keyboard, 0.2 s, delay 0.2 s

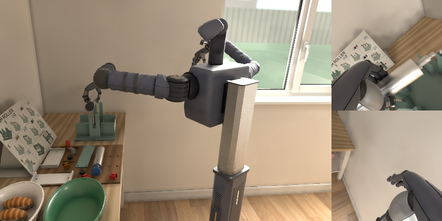R 239 313 1750, 0 100 0, -64 0 77, 96, tips 15 -12 123, 21 106 124, 4 106 125, -13 107 122, -28 104 102. L -413 492 1467, 0 100 0, 100 0 4, 33, tips 14 -23 124, 22 -71 125, 3 -71 125, -13 -72 122, -28 -71 109. Base. Camera 731, 1 34 94, 100 -4 0

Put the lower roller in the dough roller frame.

L> a2 f12 w21 x15
